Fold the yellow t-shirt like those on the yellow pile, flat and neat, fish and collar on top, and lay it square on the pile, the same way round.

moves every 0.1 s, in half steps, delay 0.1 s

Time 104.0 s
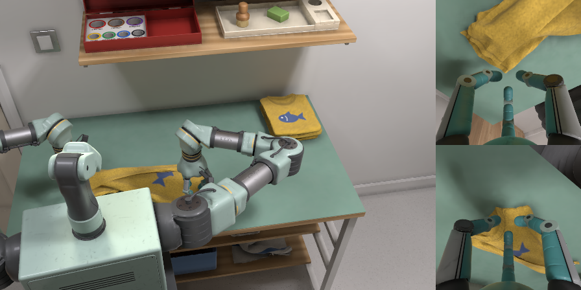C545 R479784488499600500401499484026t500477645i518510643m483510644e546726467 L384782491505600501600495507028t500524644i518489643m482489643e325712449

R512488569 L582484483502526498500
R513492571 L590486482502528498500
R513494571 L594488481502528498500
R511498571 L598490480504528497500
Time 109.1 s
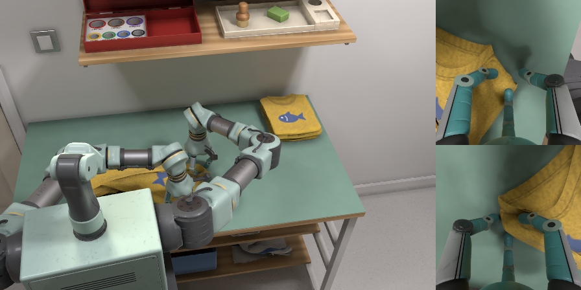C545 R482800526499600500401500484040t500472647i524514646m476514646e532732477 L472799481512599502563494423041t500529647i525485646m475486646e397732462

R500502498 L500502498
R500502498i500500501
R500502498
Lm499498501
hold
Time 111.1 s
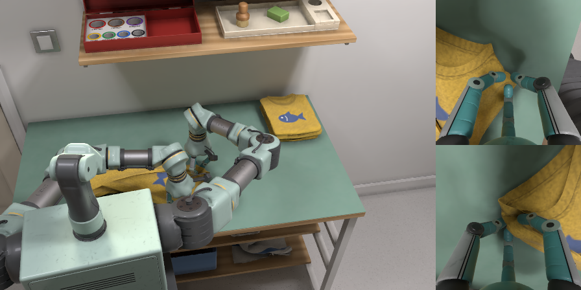C545 R482801526499600500401499484020t500488647i523513646m487507647e532732477 L472800481512599502563494423014t500513647i512493647m484491647e397732462

Rt500506500m504497500 L500502498t500494500i495503500m505503500
Rt500506500m504497500 Lt500494500i496503500m505503500
Rt500506500m505497500 Lt500494500i495503500m505503500
Rt500506499m505497499 Lt500493499i494504499m501500500
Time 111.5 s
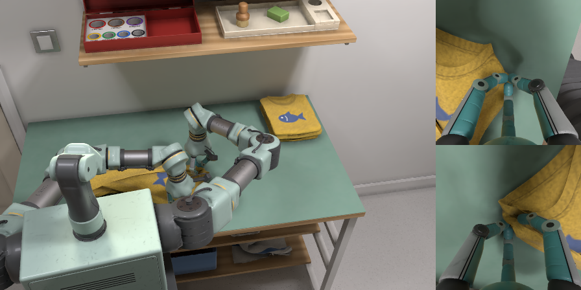C545 R482801526499600500401499484013t500494648i523514646m492505647e532732477 L472800481512599502563494423003t500507648i507496648m489493647e397732462

R499502496m506496499 Li493504499
Rm506496499 Lt500491495i491506494m509506495
Rm507495499 Lt500481489i479513484m522513487
Rt500509495i493496497m510494494 Lt500473481i470519472m531519476
Rt500519489i480489491m521487484 Lt500471479i468520469m533520473
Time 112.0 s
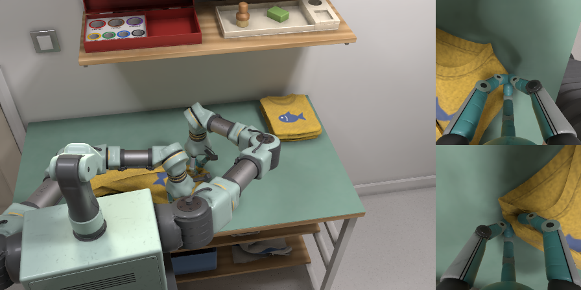C545 R482800526499600500401499484011t500495649i524513647m494504649e532732477 L472800481512599502563494423000t500505648i505496648m489493647e397732462

R499502496t500528481i471483482m531482472 L500502498
Rt500529480i475486484m532480470
Rm532479470
R497502496
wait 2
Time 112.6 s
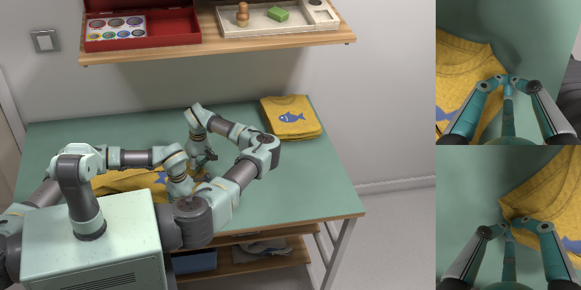C545 R482801526499600500401500484000t500498647i512508642m496506648e532732477 L472800481512599502563494423000t500505648i504496648m490493647e397732462

R499502496
L500504498
hold
L498502498
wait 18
R497496494 L497496496502500498500
R497486494502500500500 L497488494
R495474495504500499500 L495478493501500496500
R493462495506500499500 L494468491501502494500
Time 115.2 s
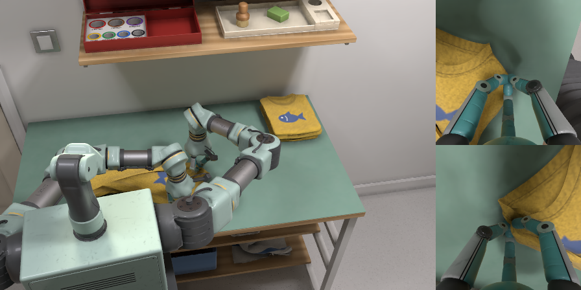C545 R482800526499600500401500484000t500498647i512509642m496506648e532732477 L472799481513599503563494423000t500505648i504496648m490493647e397732462

R491456494508500501500 L494460489501502492500
R488452492508500501500 L494456491501500492500
R486450492509500503500 L494454491501500492500
R484448491511498502500 L494452491503500491500
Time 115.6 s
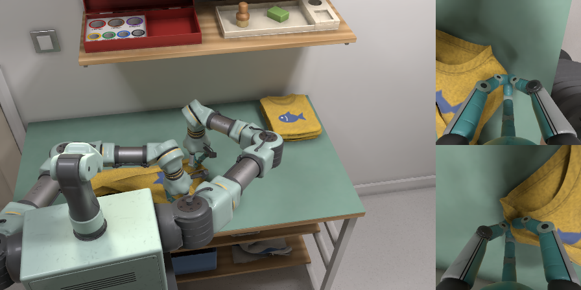C545 R481794526499600505401500484000t500498647i512509642m496507648e534729476 L472794480517598503563491422000t500505648i504496648m490493647e393730464

R484448491511500502500 L494450489502500489500
R482448489511500502500 L496450489502500489500
R478450490511500502500 L496450489501500492500
R476454488511500502500 L496452491501500492500i469520470
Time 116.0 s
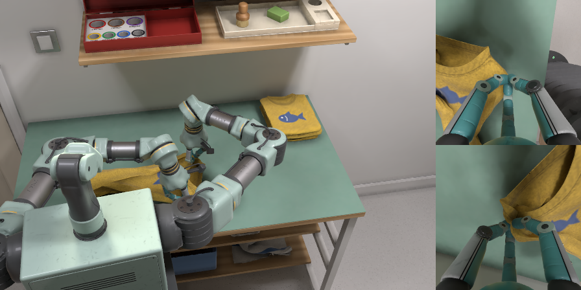C545 R478785525498599511401500484000t500498647i512509642m496507648e535726476 L471786478523597504562489422000t500505648i504496648m490493647e388726465

R478456490510500500500 L496456489501500494500
R480462489510500500500 L496462491501500494500
R480466491508500501500 L496468491501500494500
R482474491506500501500 L499472492e490500500
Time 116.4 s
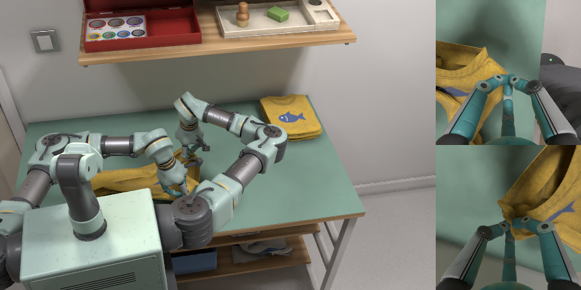C545 R474778523497599517401500484000t500498647i512509642m496507648e535723476 L471778477527596505561487422000t500505648i504496648m490493647e385723465

R489482494
hold
hold
hold
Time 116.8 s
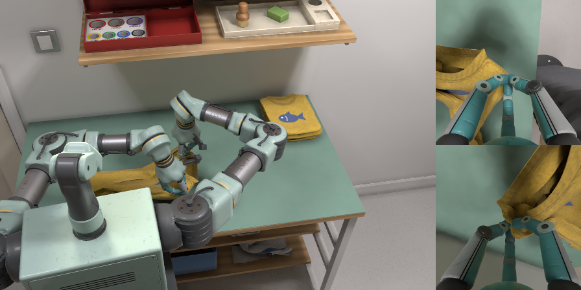C545 R472775523497598520401500484000t500498647i512509642m496507648e535722477 L471775476529596505561486422000t500505648i504496648m490493647e384723465

hold
hold
R495486495502500502500 L497486496502500498500
R492476491504500501500 L497476494501500496500
R488464490506500501500 L495464493
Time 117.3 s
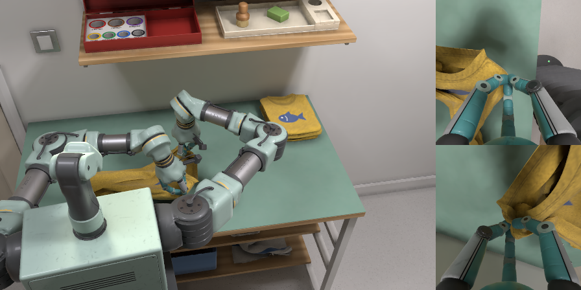C545 R472774522497598520401500484000t500498647i512509642m496507648e535722477 L471774476529596505561485422000t500505648i504496648m490493647e384723465

R486458488508500501500 L494458489501500494500
R484452489508500501500 L492452489501500494500
R482448489508500501500 L494448489501500494500
R480442489509500503500 L494442489501500494500
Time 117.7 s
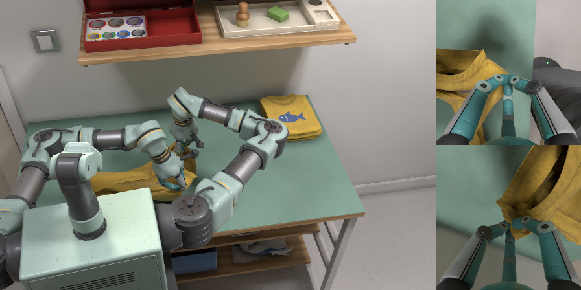C545 R470768521496597524401500484000t500498647i512509642m496507648e535719477 L470767475532594506561484422000t500505648i504496648m490493647e382720466

R479438487509500503500i480487486 L494438489501500492500
R481434485511500502500 L494432487501500492500
R481430485511500502500 L494428487501500492500
R481426487511500502500 L494426487501500492500e490476500
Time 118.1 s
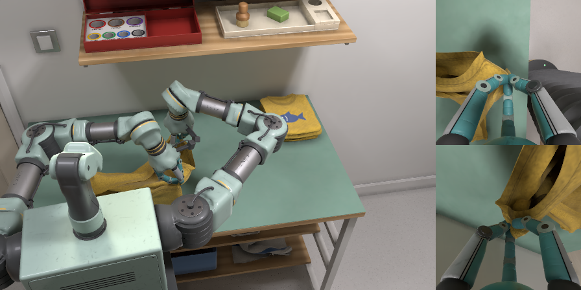C545 R467757519495595530401500484000t500498647i512509642m496507648e534714478 L469757474537593506560481422000t500505648i504496648m490493647e379715466

R483422487508500501500 L494422489500500490500e486472499
R485420486508500501500 L496420489500500490500e487472498
R488418488508500501500 L496418489502500489500e491466497
R492414489 L498414488502500489500
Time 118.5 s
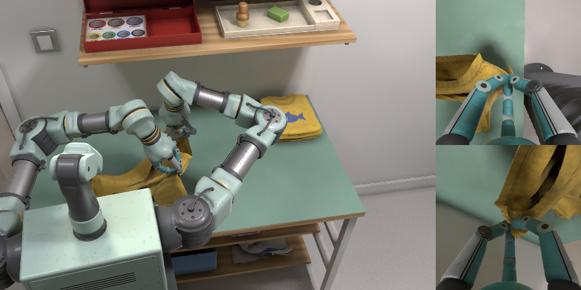C545 R464745518494594535401500484000t500498647i512509642m496507648e532708478 L469744472542591506559478422000t500505648i504496648m490493647e377709466

R496412491506500501500 L498414488502500489500
R498412490 L498412490502500489500
R499410492504500501500 L499412492501500492500
R499410492 L501410492503500491500
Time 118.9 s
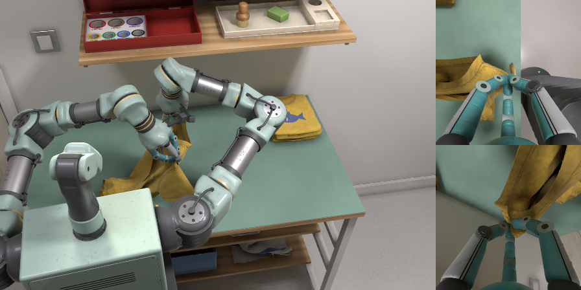C545 R464730517494592538401500484000t500498647i512509642m496507648e531699478 L469729471547588508558476422000t500505648i503495647m490493647e375702465

R499410494504500499500 L501412492500500490500
R501410494504500499500 L503412491502500489500
R503412493 L503412493500500490500e504464491
R503412493502500502500 L505412493503500491500e510462490
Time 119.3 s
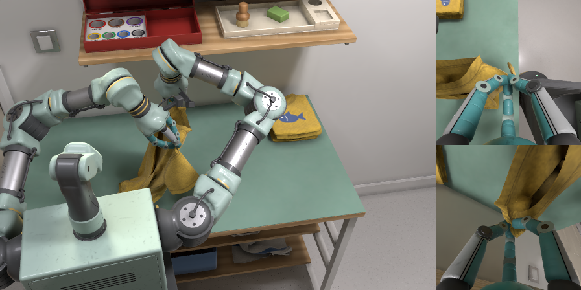C545 R464715516494592540401500484000t500498647i512509642m496507648e529690477 L469714470552585508556473422000t500505648i503495647m490493647e375694464

R503414493 L507414493503500491500t500472480
R503414493504500499500 L507418493503500491500
R505416493504500499500 L507420493501500492500
R505420495 L505422495501500492500
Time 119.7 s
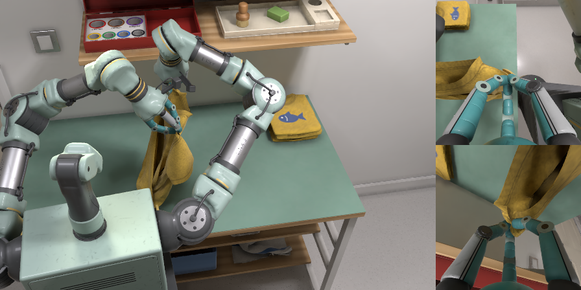C545 R465700516493591541401500484000t500498647i512509642m496507648e528681474 L471700470556582509555471421000t500505648i503495647m491493647e377687462

R505422495 L505424495503500491500
R508428497 L508428497503500491500
R508430497502500500500 L508432497
R508434497 L508438497501500494500
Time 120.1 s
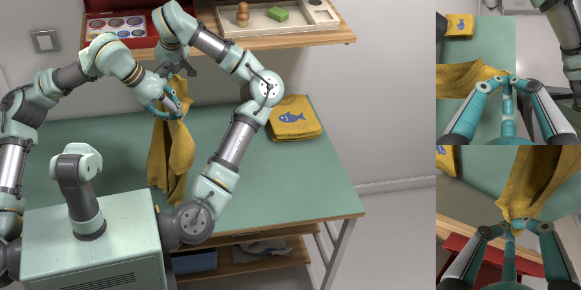C545 R466687515493591541401500484000t500498647i512509642m496507648e525672470 L472687469560579510553470421000t500504648i502495647m491493647e378679459

R508438497 L508442497501500494500
R508444497 L506448497501500494500
R506450499 L506452497
R506456499 L504458497501500496500
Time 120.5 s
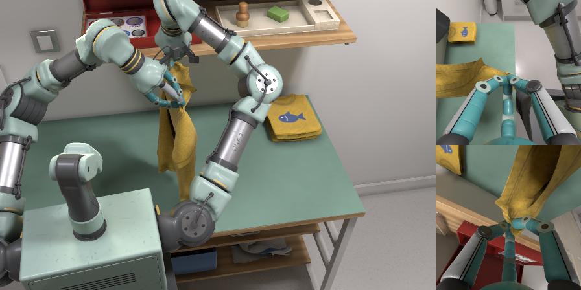C545 R468677515493591542401500484000t500498647i512509642m496507648e523665467 L474678469562577510552468421000t500504648i502495647m491493647e381673456

R506464497 L504464497e515488493
R503476495 L502476498
hold
R500494498
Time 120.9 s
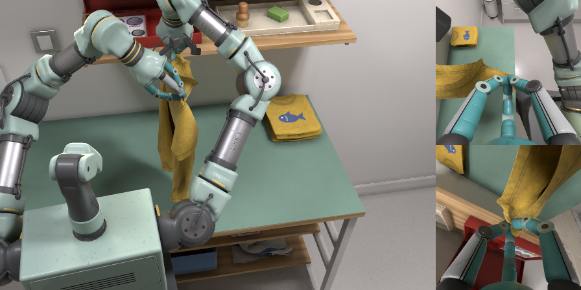C545 R469672515493591542401500484000t500498647i512509642m496507648e522661465 L475672469564577510552468421000t500504648i502494647m491493647e383670454

hold
hold
hold
hold
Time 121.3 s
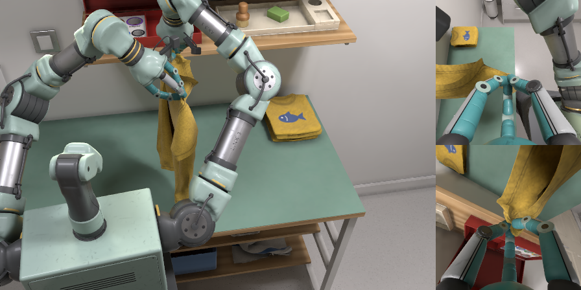C545 R469672516493591542401500484000t500498647i512509642m496507648e522661464 L475672470564577510552468421000t500504648i502494647m491493647e383670454

hold
hold
hold
hold
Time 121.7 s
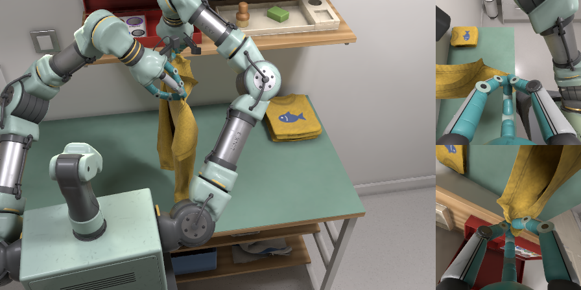C545 R469672516493590542401500484000t500498647i512509642m496507648e522661464 L475672469564577510552468421000t500504648i502494647m491493647e383670454

hold
L497496494
hold
hold
L497498496
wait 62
R497504496500504502500 L499504496
R497512496501506504500 L501512496
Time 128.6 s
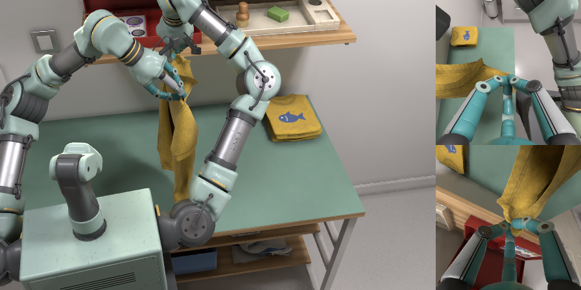C545 R469672516493590542401500484000t500498647i512509642m496507648e522661464 L474672469564577510552468421000t500504648i501494647m491493647e383670454

R498520498499510504500 L501520496
R500524500499510504500 L502524498498500502500
R498528498499512504500 L502528498
R498530498499514506500 L502530498
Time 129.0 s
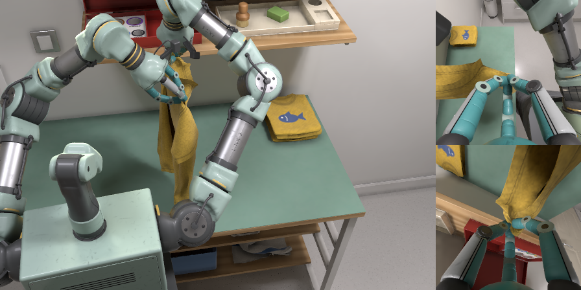C545 R469675516493591542401498488000t500498647i512508642m496507648e523663466 L475675469563577510552468421000t500504648i501494647m491493647e383672455

R498532498499514506500 L501532496501500504500
R498534498497516509500 L497534496
R491536497497516509500 L491536496499500506500
R483538495497516509500 L483538495
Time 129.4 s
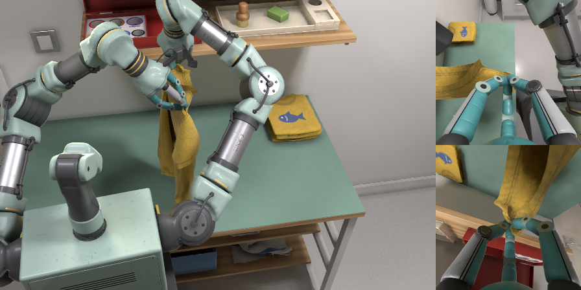C545 R469681516493591542400494497000t500498647i512508642m496507648e525668468 L475681469562578510553469421000t500504648i501494647m491493647e382675457

R466540494499516508500 L466538492499500506500
R450540493500516510500 L450540491499500506500
R433542490498514513500 L435542489497500509500
R427544489498514513500 L427544489497500509500
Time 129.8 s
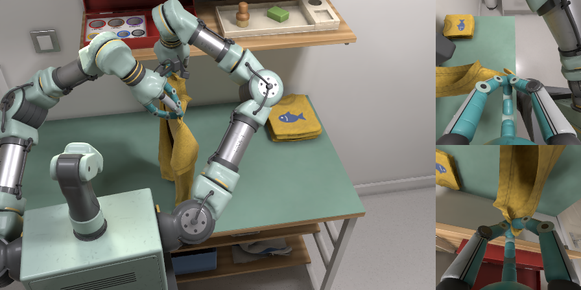C545 R464689516492591542401489507000t500498647i513508642m496507648e524673472 L471688469559580510554470421000t500504648i501494647m491493647e377679459

R427546489498512511500 L427548487497500509500e439538509
R431550488498512511500 L431552488499500508500e443540508
R431554488496512511500 L435554487497500509500e444542506
R433556490496512511500 L435556487497500509500e443538502
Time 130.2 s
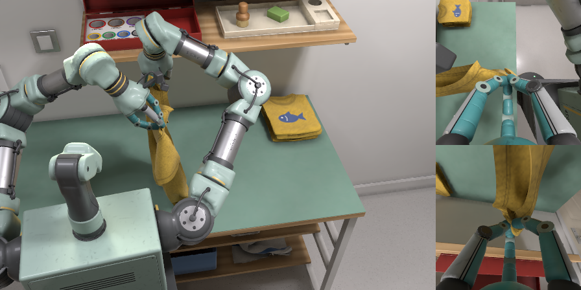C545 R452697514490590541403482515000t500498647i513508642m496507648e517678478 L459697468555583509555472422000t500504648i501494647m491493647e367685460

R431558490496512511500 L433558488498500511500e441540500
R429560488498512511500 L431562488500500510500
R427564489496512509500 L429562488500500510500
R427566489496510509500 L429566488497500509500
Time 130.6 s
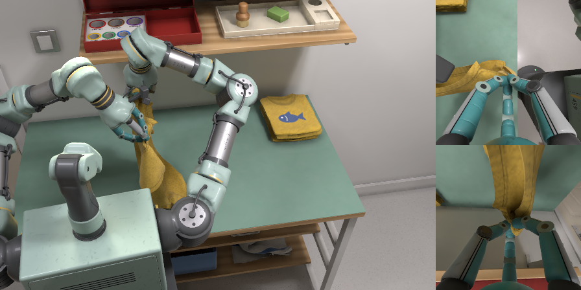C545 R440707513487591540405477522000t500498647i513508642m496507648e510686484 L447708466551586508557474422000t500504648i501494647m491493647e357691460

R427566489496510509500 L427566489497500509500
R427568489496510509500 L427568487497500509500
R425568489496508509500 L427570487498500511500
R425570489496508509500 L427570487498500511500
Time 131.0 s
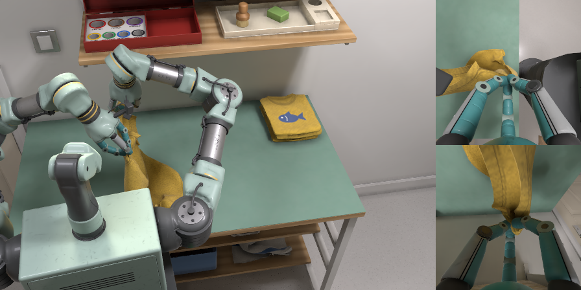C545 R428719512485591538408473529000t500498647i513508642m496507648e500694489 L435720465546588508558476422000t500504648i501494647m491493647e345699458

R425570489496506509500 L427570487498500511500
R425570489495506507500 L427570487498502511500
R425570489495504507500 L427570489497502509500
R425570489495502505500 L427570489497500509500e437552465
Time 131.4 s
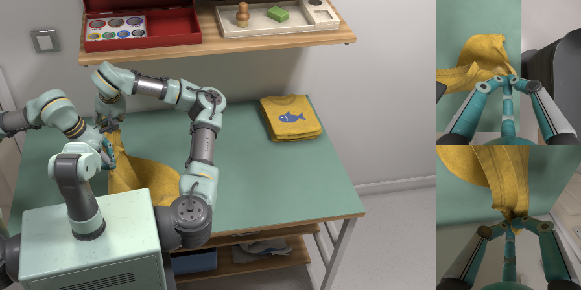C545 R416731510482591537411469533000t500498647i513508642m496507648e490704492 L423731463542591507559478423000t500504648i501494647m491493647e334706454

R427570491497500505500 L427570489499500508500
R427570491497498505500 L429570488500500510500
R429570490497498505500 L429570488500500510500
R429570490495498505500 L431570490497500509500
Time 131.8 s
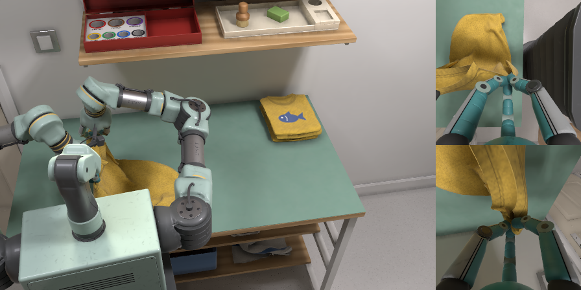C545 R402745509480592534412468535000t500498647i513508642m496507648e479714493 L409745461537593506560481422000t500504648i501494647m491493647e323714448

R431572490495498505500 L431572488497500509500
R432570492495498505500 L431570490497500509500i472521472
R433570492494498503500 L433568490499500508500
R433568492492500503500 L435568491499500508500
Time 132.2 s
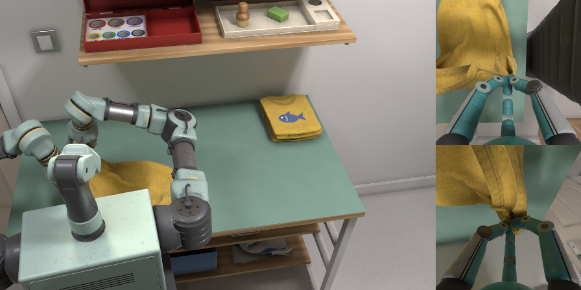C545 R389758507477593530412467535000t500498647i513508642m496507648e469724492 L396758460532595505561483423000t500504648i501494647m491493647e313720439

R435566491492500503500 L437566491499500508500
R438564493493498505500 L437564491499500508500
R440560493495498505500 L439562491499500508500
R440558493494498503500 L441560490499500506500
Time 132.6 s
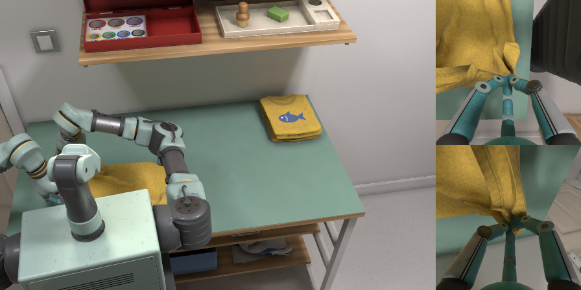C545 R379768506476593527413467536000t500498647i513508642m496507648e459733488 L386768459528596504562485423000t500504648i501494647m491493647e305725429

R442554492494500503500 L444556492499500506500
R444552492494500503500 L444552492499500506500
R448548493495500505500 L446548491499500506500
R448544493497498505500 L448546491499500506500
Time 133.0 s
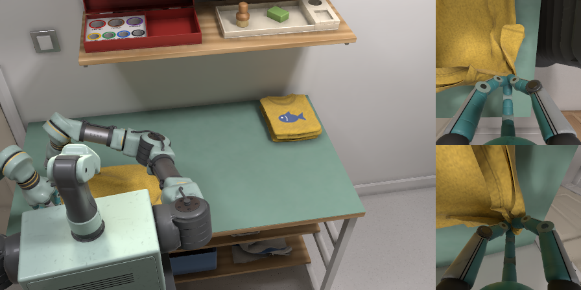C545 R366780505474594522413467537000t500498647i513508642m496507648e450740484 L374780457524597504562487423000t500504648i501494647m491493647e300729420

R452540492497498505500 L452542492499500506500
R452536492496498503500e452504472 L454540492
R456532494496500503500 L456534494501500504500
R459528495496500503500 L458532493501500504500
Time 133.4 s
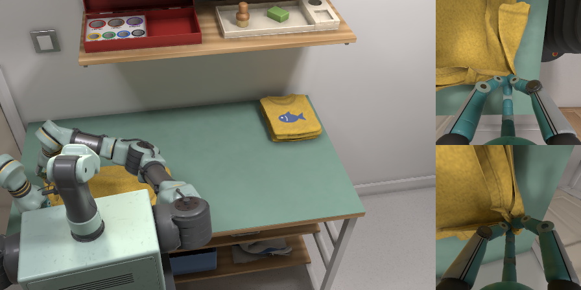C545 R357788504472594519413467537000t500498647i513508642m496507648e442743479 L365788456521598503562489423000t500504648i501494647m491493647e296730413

R460526493497500505500e457498475 L460528493
R464524494e457494477 L464526492499500504500
R466520494499500504500 L466522494
R470516493 L471520495
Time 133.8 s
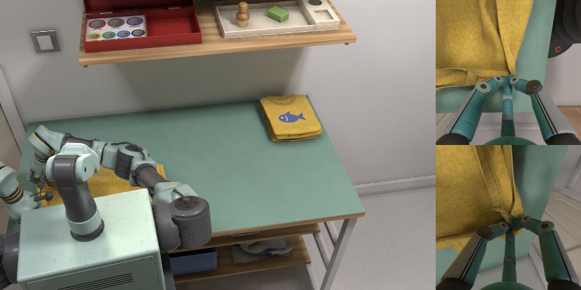C545 R350793503471594517414466537000t500498647i513508642m496507648e435743475 L357794455520598503562490423000t500504648i501494646m491493647e294731407

R475516494496500503500 L475516494500500502500
R479512496 L479512494
R487506496 L485508497500500502500
hold
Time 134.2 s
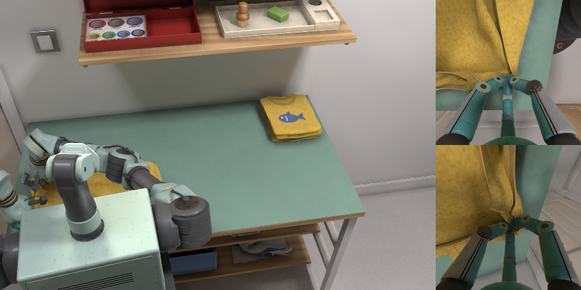C545 R344797503470594516414466538000t500498647i513508642m496507648e429742471 L352798454518598502563490423000t500504648i501494646m491493647e293731404

hold
hold
L504496497
hold
R504496499
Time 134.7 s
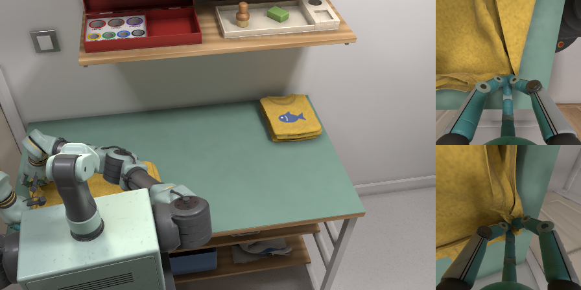C545 R344797503470594516414466538000t500498647i513508642m496507648e428742470 L351798454518598502563491423000t500504647i501494646m491493647e293731403

R506496499
hold
hold
hold
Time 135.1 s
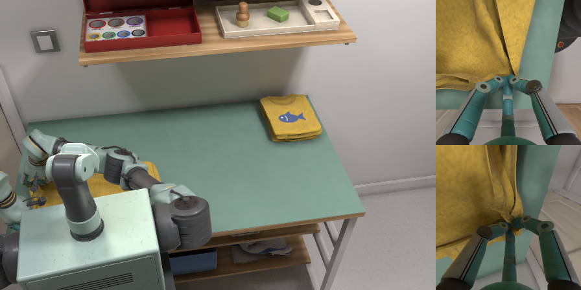C545 R344797503470594516414466538000t500498647i513508642m496507648e429742470 L351798454518598503563491423000t500504647i501494646m491493647e293731403

hold
hold
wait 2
Li472522472m530515475
hold
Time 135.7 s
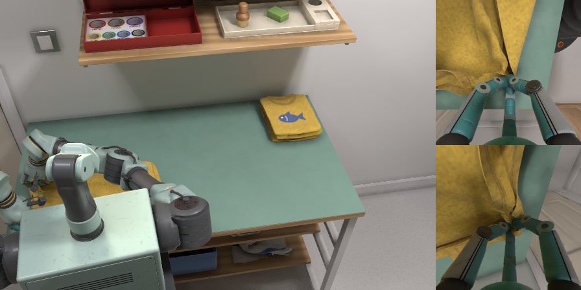C545 R344797503470594516414466538000t500498647i513508642m496507648e429742470 L351798454518598502563491423000t500503647i499493646m491500645e293731403

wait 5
Rt500526481m531478470 Li473520473m530513476
Rt500516488i485491492m522483480 Lt500483488i482515482m522509484
Rt500493497i500499500m499496494 Lt500505497i503503496m503498496
Rt500476500i511507504m481507499 Lt500522500i523494502m487489501
Rt500473501i514510504m477510499 Lt500519501i525492503m485487502
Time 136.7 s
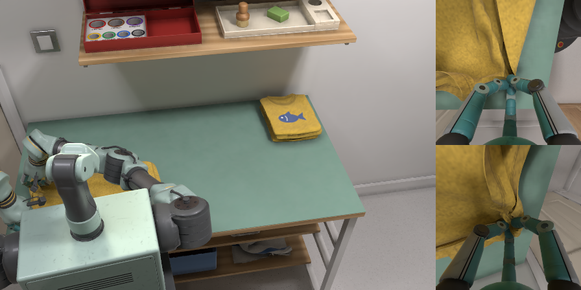C545 R344797503470594516414466538004t500493646i514506642m494505645e429742470 L351798454518598502563491423001t500507645i498492643m489500644e293731403

Rt500478501i513509504m479511502 Lt500518501i522494503m487488502
Rt500491500i506504502m490505501 Lm494493501
hold
Ri500499500
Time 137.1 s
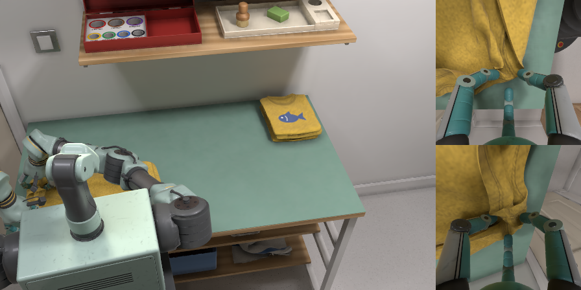C545 R344797503470594516414466538046t500469647i527516647m473515647e429742470 L351798454518598502563491423038t500527646i523486646m476487646e293731403

Rm501500500
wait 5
R502490498 L498492498
R500482498 L493486497
R499472496 L487476496
R499464496 L485470497
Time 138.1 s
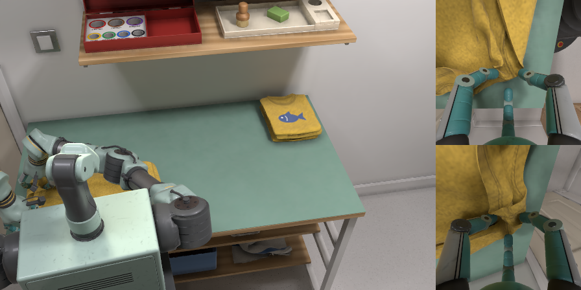C545 R344796503470594516414466538046t500469647i527515647m474515647e429742470 L351798454518598502563491423040t500528646i524486646m476486647e292731403

R504458497500498500500 L483464497500498502500
R506456499500494500500 L486460499500496502500
R510456500498492498500 L486460502499492504500
R512458498498490498500 L489460504497488505500
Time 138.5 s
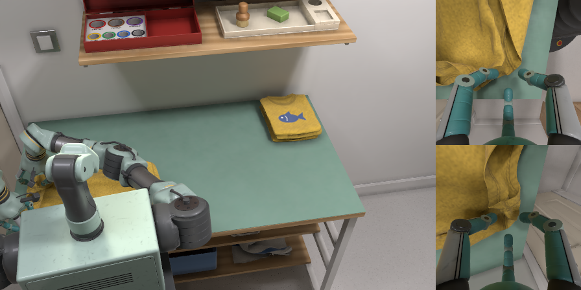C545 R343790503470594515414466537046t500469647i527515647m474515647e429738472 L348792454517598503564491423040t500528646i524486646m476486647e291728400

R514464499497488496500 L491466506497488507500
R514470499500488498500 L495472505497488507500
R512480498 L496482503
hold
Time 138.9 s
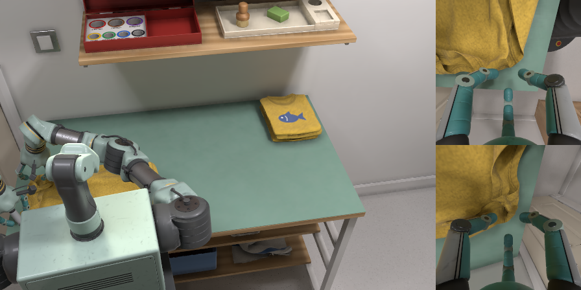C545 R345784503470595512411468532046t500469647i527515647m474515647e430734474 L345787455514599503569492428040t500528646i524486646m476486647e291725401

hold
hold
hold
L504496499
hold
